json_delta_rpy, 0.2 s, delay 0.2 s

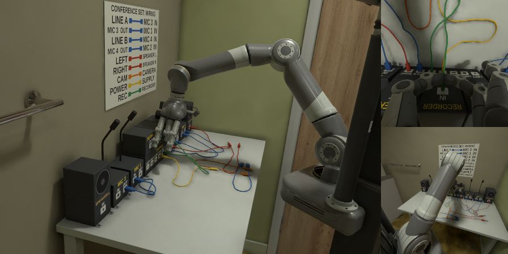R 592 345 116, 7 8 -99, -60 80 3, 0, tips 0 -13 159, 30 95 176, 0 8 162, -30 94 177. Camera -430 1059 574, 74 -60 -30, -61 -79 7

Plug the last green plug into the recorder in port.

{"arm": {"position": {"x": -0.1, "y": 0.5, "z": 0.5}, "rotation": {"roll": 3.0, "pitch": -3.8, "yaw": -0.2}}}
